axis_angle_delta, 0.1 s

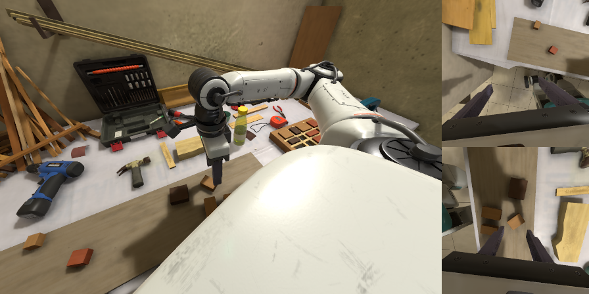R 322 -238 81, 0 -1 -100, 87 -49 0, 62. L 330 330 226, 1 0 -100, 0 -100 0, 128. Base. Camera 125 -59 457, 48 -51 -71, -73 -68 0

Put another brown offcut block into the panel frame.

right position: 2.1 4.9 0.0; rotation: 0.67 -0.25 -0.70 0.7
left position: 0.0 0.0 0.0; rotation: -0.90 0.44 0.07 0.1
base: 0.0 0.0 0.0
